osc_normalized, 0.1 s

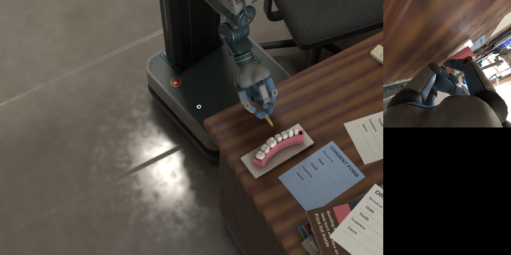R 477 -216 56, 76 -16 -62, 63 -6 78, 0, tips 0 22 128, 12 0 157, 0 -18 95, -13 0 158. Base. Camera 1132 -944 1737, -39 27 -88, 62 78 -3

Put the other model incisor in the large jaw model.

[0.015, 0.003, 0.040, -0.093, 0.050, -0.003, 1.00, 0.000, 0.000, 0.000, 0.000, 0.000, 0.000, 0.000, 0.000, 0.000, 0.000, 0.000, 0.000, 0.000, 0.000, 0.000]
